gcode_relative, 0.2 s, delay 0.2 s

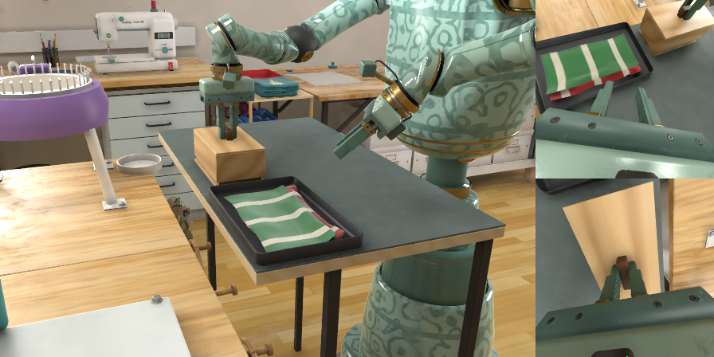R 554 -72 93, 1 0 -100, 100 0 1, 15. L 408 192 123, 58 -40 -71, -57 -82 -1, 39. Base. Camera 884 1049 427, -33 -87 -35, -94 35 1

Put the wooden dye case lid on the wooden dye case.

T1 G91 G1 X0.4 Y0.0 Z-5.1 A0.0 B0.0 C0.0 S0.0
